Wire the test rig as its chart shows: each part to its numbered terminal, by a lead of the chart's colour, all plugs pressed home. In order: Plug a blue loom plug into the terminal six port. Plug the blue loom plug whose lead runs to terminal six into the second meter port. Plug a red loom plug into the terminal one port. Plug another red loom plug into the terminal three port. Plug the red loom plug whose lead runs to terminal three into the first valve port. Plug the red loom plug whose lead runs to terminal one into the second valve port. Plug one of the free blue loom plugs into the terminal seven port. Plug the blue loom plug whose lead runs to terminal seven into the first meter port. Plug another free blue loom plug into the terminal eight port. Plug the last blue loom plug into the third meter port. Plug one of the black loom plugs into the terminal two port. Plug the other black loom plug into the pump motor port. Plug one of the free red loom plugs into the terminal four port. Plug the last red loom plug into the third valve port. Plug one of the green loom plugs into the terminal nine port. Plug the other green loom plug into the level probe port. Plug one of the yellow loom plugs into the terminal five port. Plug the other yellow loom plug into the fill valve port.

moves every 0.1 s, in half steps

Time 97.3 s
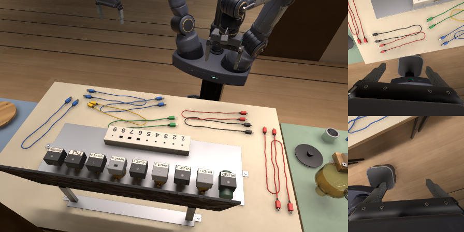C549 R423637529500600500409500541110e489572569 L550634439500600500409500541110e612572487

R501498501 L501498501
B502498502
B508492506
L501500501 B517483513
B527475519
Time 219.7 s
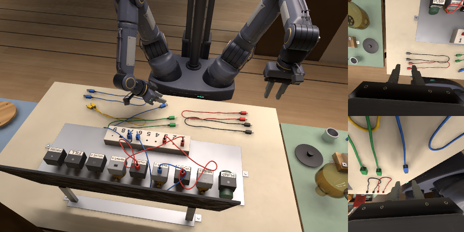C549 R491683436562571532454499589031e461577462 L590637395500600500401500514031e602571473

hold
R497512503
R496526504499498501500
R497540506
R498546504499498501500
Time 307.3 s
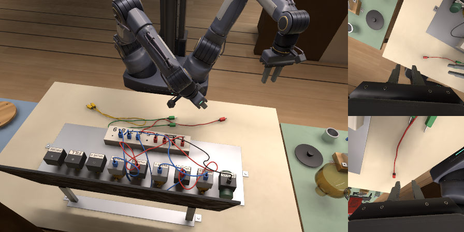C549 R537673418550581531448499585031e460587451 L596638420500600498403499476031e575572497

R613542495506528480500 L545488516508494500500
R599540495506528480500 L522494509
R582538494505526482500
R555528495502518487500
R530518497500512492500
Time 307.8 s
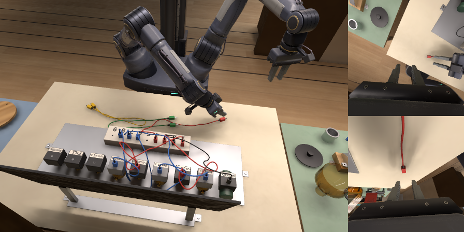C549 R559682417565572524466499594031e469597445 L601638421499600501403500475031e574572494

R514508498500508494500
R507504499499504496500
hold
hold
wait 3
R497500500 L497498503
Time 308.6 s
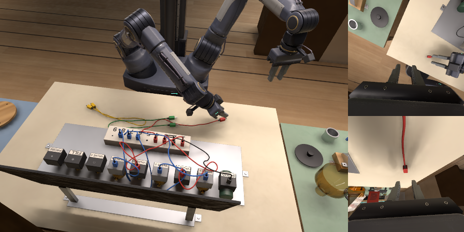C549 R560683417567571522468500595031e469598444 L601638421500600501403500475031e574571494

L496496504
hold
L497498503
hold
R497500503
R498510504
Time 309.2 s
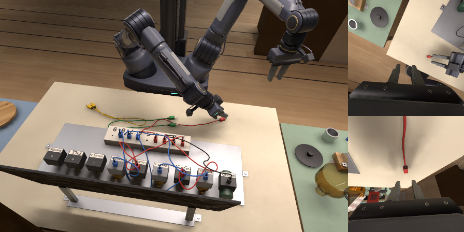C549 R560684417567571522468500595031e469598444 L600637421500600501403500475031e574572494

R498524504
R498540504
R498546504
R498540504
R498524504
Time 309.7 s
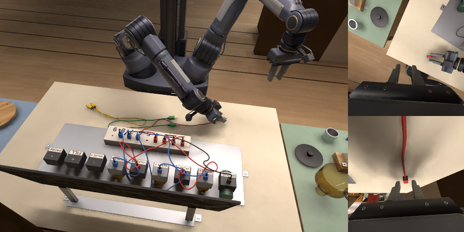C549 R560693417567571523468500595031e470603440 L600638421500600501403500475031e574572494

R497510503
hold
R499498501
R499498501500500500469
hold
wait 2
